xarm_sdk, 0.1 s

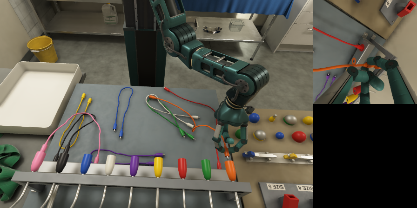R 534 298 993, 59 -1 -80, 80 0 59, 22, tips 0 30 106, 12 7 150, -12 7 150. Base. Camera 780 68 1526, -61 0 -79, -3 100 3
arm.set_servo_cartesian([534.5, 297.8, 993.5, 143.5, 0.2, 89.7])
arm.set_gripper_position(124)
arm.move_thumb(0.0, 29.6, 105.8)
arm.move_index(12.2, 7.1, 150.2)
arm.move_middle(-11.8, 6.8, 149.7)
base.move(0.0, 0.0, 0.0)

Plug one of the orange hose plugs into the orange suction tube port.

arm.set_servo_cartesian([539.1, 297.8, 993.3, 143.5, 0.2, 89.7])
arm.set_gripper_position(40)
arm.move_index(-8.5, -4.5, 136.2)
arm.move_middle(9.0, -5.1, 135.0)
